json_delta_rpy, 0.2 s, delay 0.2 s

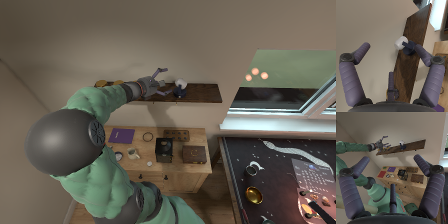R 312 -108 314, 27 96 -12, 96 -25 11, 102. L 414 495 186, 96 5 -26, -8 -88 -48, 102. Camera 25 57 624, 45 48 -75, 73 -68 0

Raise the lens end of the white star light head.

{"right": {"position": {"x": 0.0, "y": 0.4, "z": 0.0}}, "left": {"position": {"x": 21.6, "y": -1.8, "z": -16.1}, "rotation": {"roll": 3.7, "pitch": 6.4, "yaw": 3.2}, "grip": 0.82}}
